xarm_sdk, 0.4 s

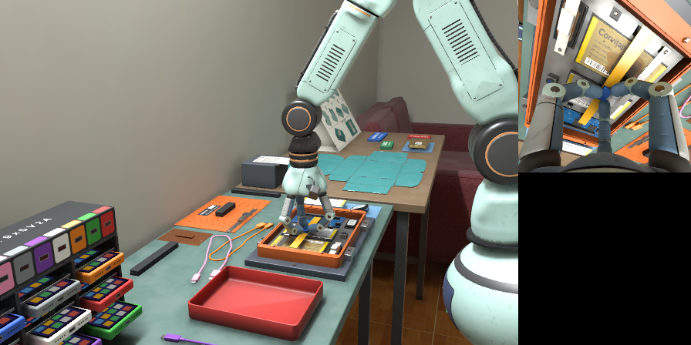R 333 29 35, -3 0 -100, 100 -1 -3, 18, tips 0 -12 132, 16 9 132, -17 9 132. Base. Camera 43 994 445, 37 -89 -26, -93 -37 -3
arm.set_servo_cartesian([332.7, 29.0, 34.8, -178.2, 0.1, 89.5])
arm.set_gripper_position(105)
arm.move_thumb(0.0, -12.4, 131.7)
arm.move_index(16.1, 9.3, 131.7)
arm.move_middle(-16.7, 9.5, 131.6)
base.move(0.0, 0.0, 0.0)

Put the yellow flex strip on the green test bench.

arm.set_servo_cartesian([332.7, 29.0, 36.8, -178.2, 0.1, 89.5])
arm.set_gripper_position(16)
arm.move_thumb(0.0, 8.5, 112.6)
arm.move_index(-12.9, -7.8, 100.7)
arm.move_middle(12.2, -6.7, 101.7)
